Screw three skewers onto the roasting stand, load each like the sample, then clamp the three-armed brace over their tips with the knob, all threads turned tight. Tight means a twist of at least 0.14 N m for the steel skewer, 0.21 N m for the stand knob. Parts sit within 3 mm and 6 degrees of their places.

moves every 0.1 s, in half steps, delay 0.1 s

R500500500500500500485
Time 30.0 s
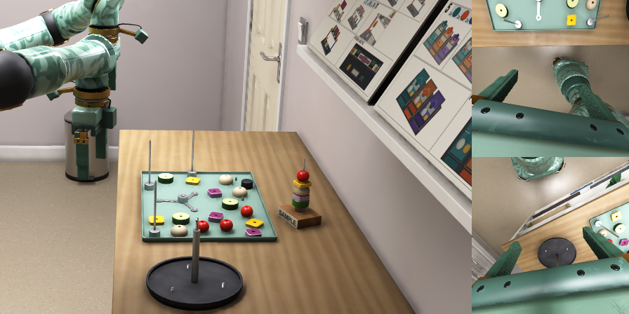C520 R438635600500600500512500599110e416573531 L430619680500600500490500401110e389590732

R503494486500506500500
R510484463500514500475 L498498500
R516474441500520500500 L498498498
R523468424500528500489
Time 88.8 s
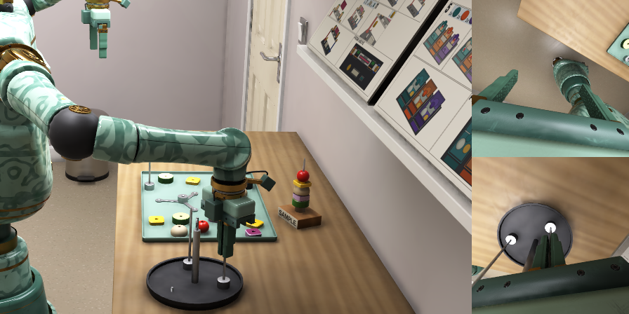C520 R505672586500600500555500417004e437604563 L407619792500600500539500408110e345590819

R498500500502602502500
R498500500502602502500
R498500500502602502500
R498500500502602502500
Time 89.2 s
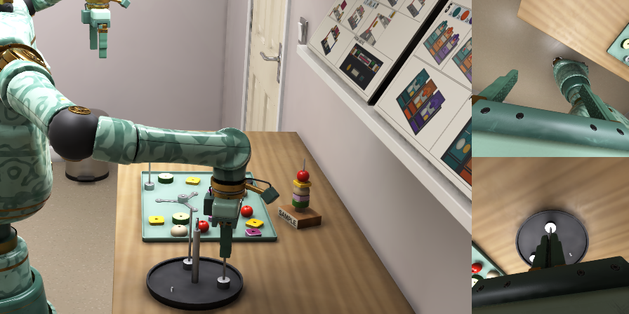C520 R505672586501600499471500404004e437604563 L407619792500600500539500408110e345590819

R498500500504604502500
R498500502504604502500
R498500502504602502500
R498500502504602502500
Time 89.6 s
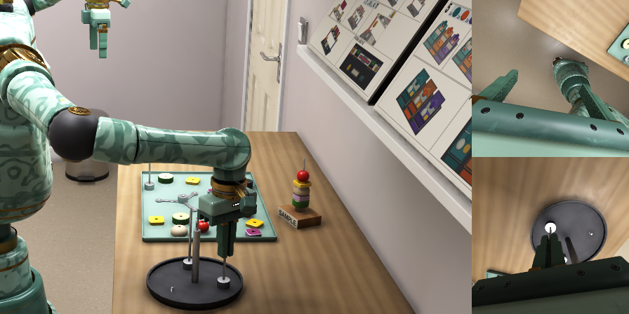C520 R504672586500600499416500445004e437604563 L407619792500600500539500408110e345590819

R498500500502602500500
R498500500502602500500
R498500500502602502500
R498500500502602502500
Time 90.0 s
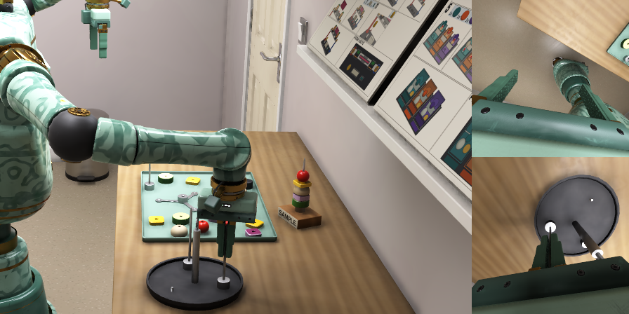C520 R504672586500600500402500520004e437605563 L407619792500600500539500408110e345590819

R498500500502602502500e502494500
R498500500502602502500
R498500500502596502500
R498500500502558502500
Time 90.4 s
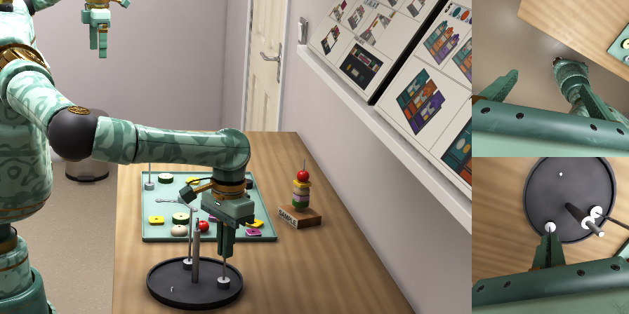C520 R504672586501600500453500588004e437604563 L407619792500600500539500408110e345590819

R498500500502520502500
hold
hold
R498500500502456502515
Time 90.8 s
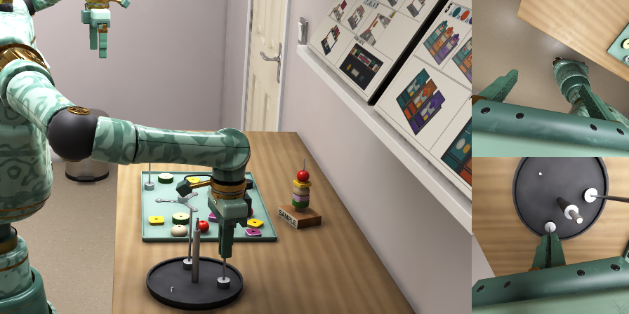C520 R504672586501600500469500595004e437604563 L407619792500600500539500408110e345590819

R498500500500412500508
R500500500500398500500
R500498500500398500500
R500498500500398500500
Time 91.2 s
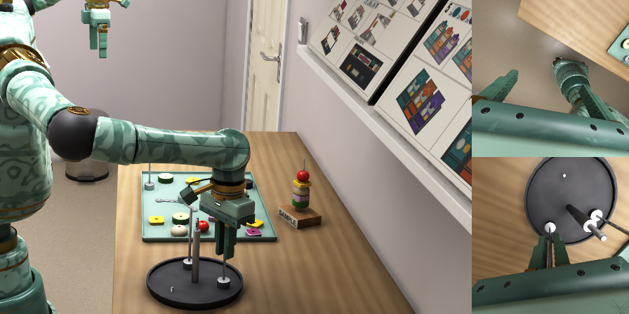C520 R504672586500600500425500567012e437604563 L407619792500600500539500408110e345590819

R500498500500398498500
R500500500500398498500
R500500500500398498500
R500498500500398498500
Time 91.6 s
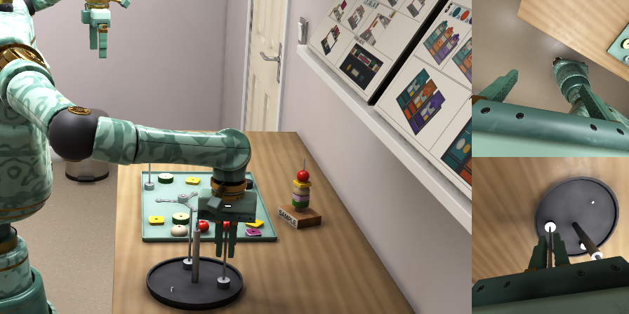C520 R504672586500600500400500495012e437604563 L407619792500600500539500408110e345590819

R500498500500398498500
R498498500500398498500
R498500500500398498500
R500500500500398498500
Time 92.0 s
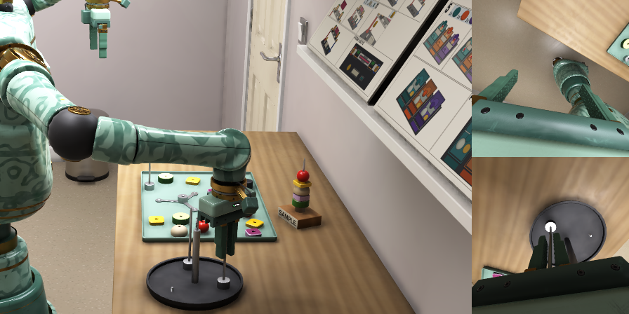C520 R504672586500600501433501426012e437604563 L407619792500600500539500408110e345590819

R500498500500398500500
R500498500500398500500
R500500500500398498500
R498500500500398498500
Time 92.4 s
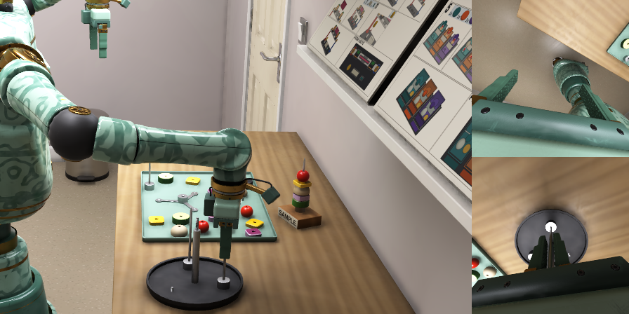C520 R504672586500600501505501400012e437604563 L407619792500600500539500408110e345590819

R498498498500400498500
R500498498500398498500
R500500500500398498500
R500500500500398498500
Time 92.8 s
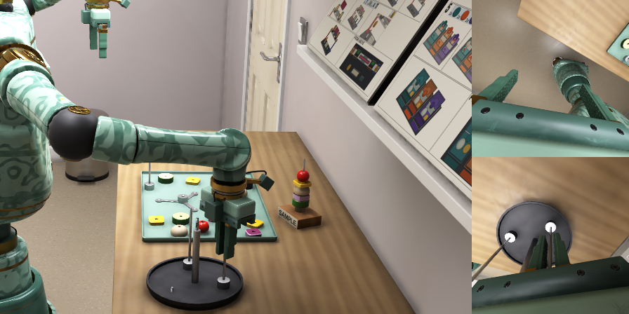C520 R504672586500600501574500433012e437604563 L407619792500600500539500408110e345590819

R500500500500398498500
R500498500500398498500
R500498500500400500500
R498498500500398500500
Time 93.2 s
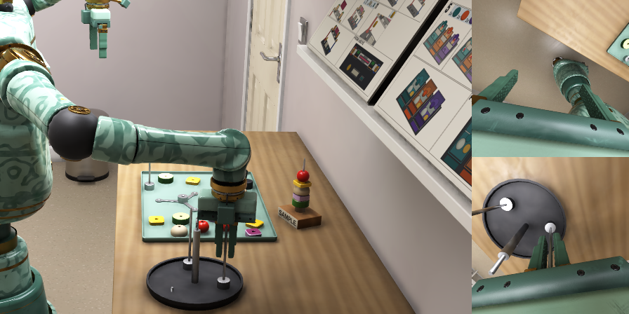C520 R504672586500600501600500505012e437604563 L407619792500600500539500408110e345590819

R498500500500398498500
R500500500500398498500
R500500500500404498500
R500500500500438500500
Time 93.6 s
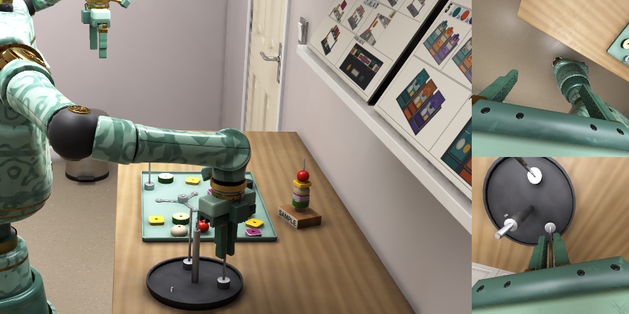C520 R504672586500600501567499574012e437604563 L407619792500600500539500408110e345590819

R498500500500482500487
R498498500500538500500
R498498500500582502500
R500498500502600500500
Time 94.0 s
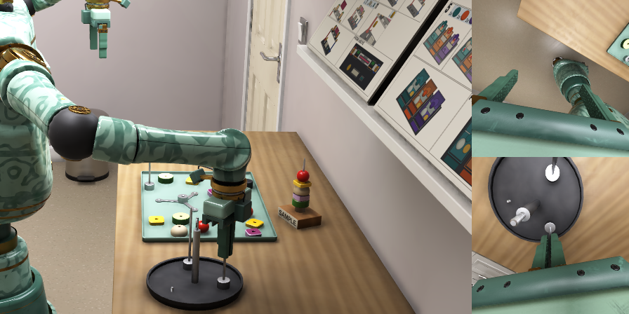C520 R504672586500600500556500583005e437604563 L407619792499600500539500408110e345590819

R500498500502604500500
R500498500502602500500e500494498
R500498500502602500500
R500498500502602500500
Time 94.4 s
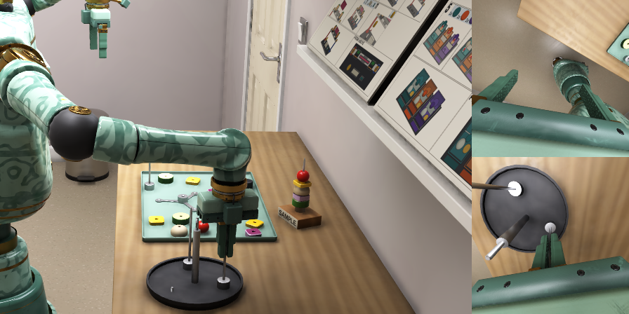C520 R504672586500600500599500511004e437604563 L407619792500600500539500408110e345591819

R498498500502602500500
R498498500502602502500
R498498500502602502500
R498498500502602502500
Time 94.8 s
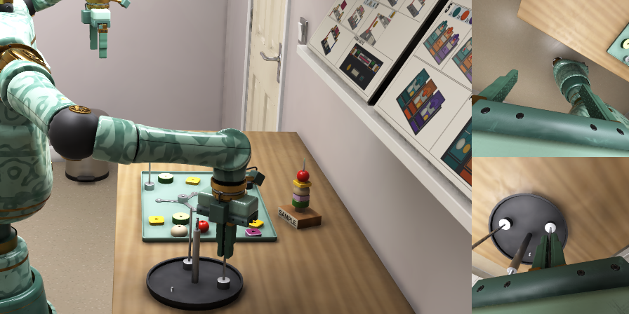C520 R504672586500600500583500445005e437604563 L407619792500600500539500408110e345591819

R498498500502604502500
R498498500502602502500
R498498500502602502500
R498498500502602502500
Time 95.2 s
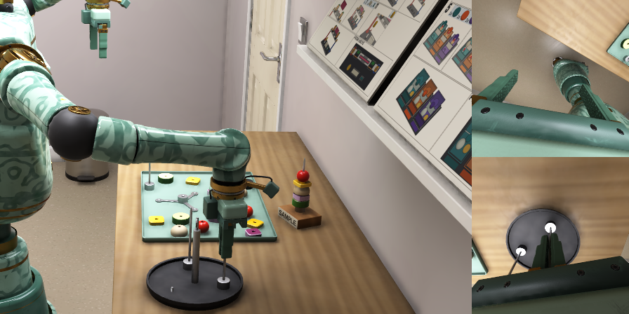C520 R504672586501600500520500402004e437604563 L407619792500600500539500408110e345591819

R498498500502602502500
R498498500504604502500
R498498500504602502500
R498498502504602502500
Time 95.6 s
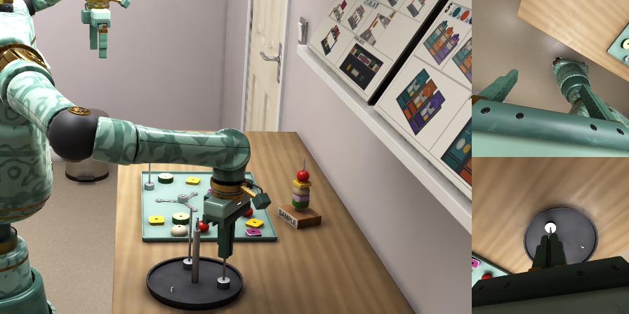C520 R504672586501600499445500417004e437604563 L407619792500600500539500408110e345591819

R498498502504604502500
R498498500504604502500
R498498500504604500500
R498498500502602500500e500492498
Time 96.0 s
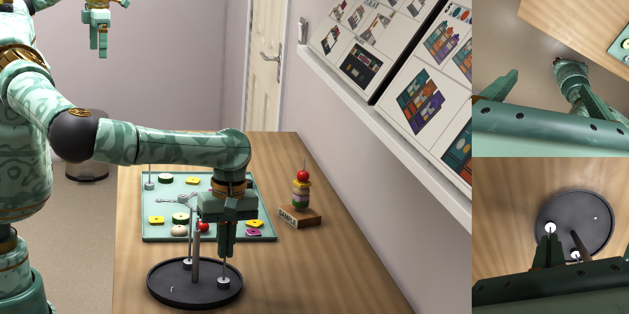C520 R504672586500600499402500481005e437605563 L407619792500600500539500408110e345591819

R498500500502600500500
R498498500502602500500
R498498500502602502500
R498498500502602502500
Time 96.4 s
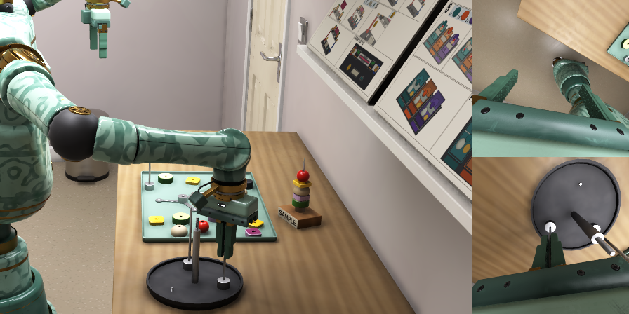C520 R504672586500600500417500556004e437604563 L407619792499600500539500408110e345591819

R498500500502594500500
R498498500502560500500
hold
hold
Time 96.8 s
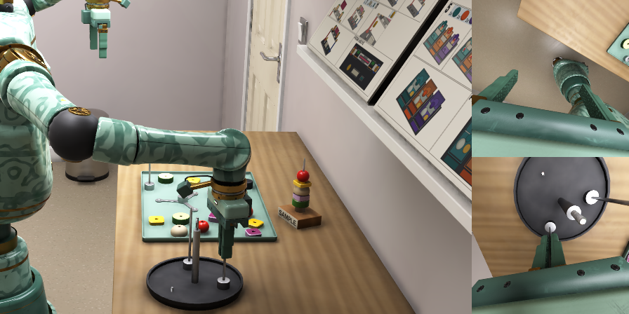C520 R504672586500600500468501595004e437604563 L407619792500600500539500408110e345591819

R498498500502500500500
R498498500502494500515
R498498500502460500508
R500500500502424500500
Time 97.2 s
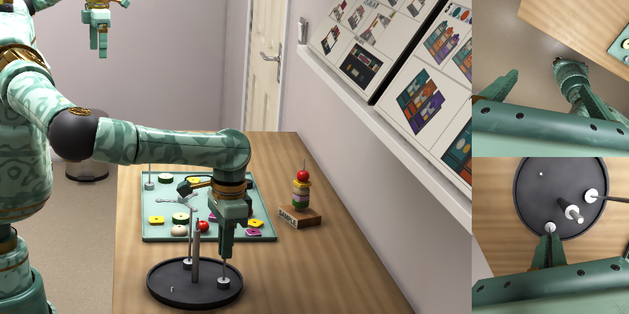C520 R504672586500600500467500594019e437604563 L407619792500600500539500408110e345591819

R500500500500408500500
R500500500500404498500
R500498500500406498500
R500498500500406498500
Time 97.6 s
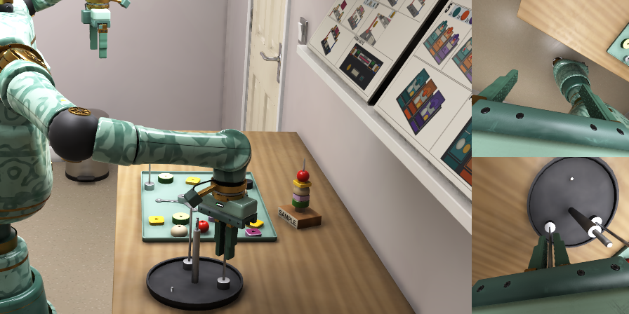C520 R504672586500600500412500547012e437604563 L407619792500600500539500408110e345591819

R500500500500406498500
R500500500500406498500
R500498500500404498500
R498498500500412500500
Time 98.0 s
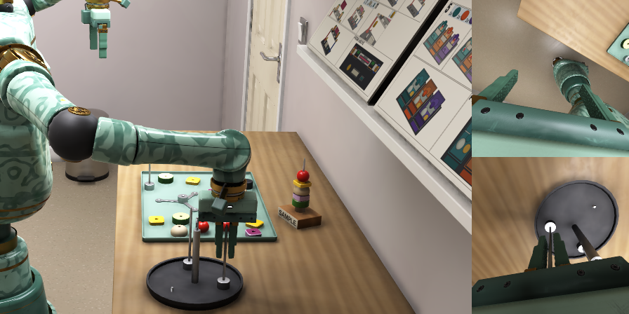C520 R504672586500600501401500486012e437604563 L407619792500600500539500408110e345591819

R498498500500444500500
R500500500500484500487
R500500500500534500500
R500500500500572500500
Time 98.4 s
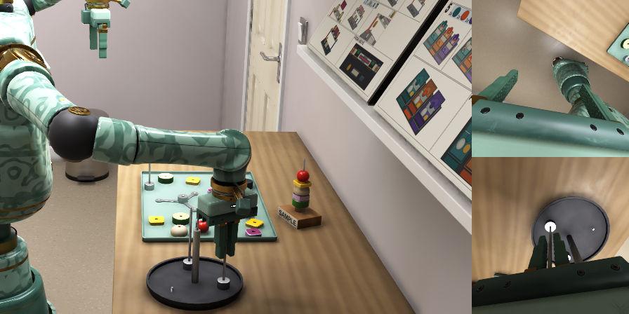C520 R504672586500600501416500446008e437604563 L407619792500600500539500408110e345591819

R500500500500588500500
R500500500500592500500
R498500500500592500500
R498500500500592502500
